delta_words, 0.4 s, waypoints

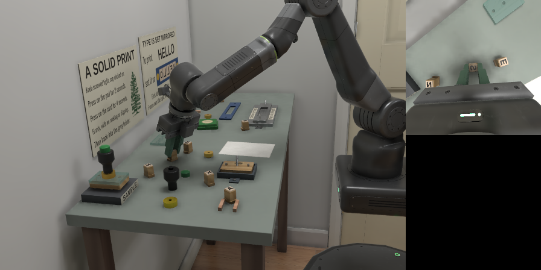R -107 410 1039, -27 92 27, 71 0 71, 19. Base. Camera 441, -2 33 94, 100 6 0

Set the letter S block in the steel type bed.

R right 10 up 38 away 11 ccw 4 close 4 B500500500
